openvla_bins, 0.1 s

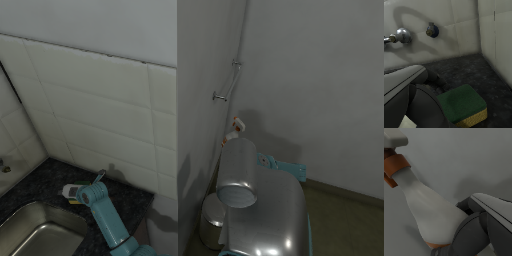R 254 85 1487, -72 -44 53, 69 -42 58, 50, tips 14 14 124, 20 78 125, 3 79 125. L -480 272 948, -20 35 92, 98 13 16, 81, tips 15 2 124, 21 -94 125, 4 -94 125. Camera 1692, 4 -78 -63

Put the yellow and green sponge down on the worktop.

130 110 121 131 117 126 93 128 128 128 128 128 128 128 128 128 129 124 123 128 128 128 209 128 128 128 128 128 128 128 128 128
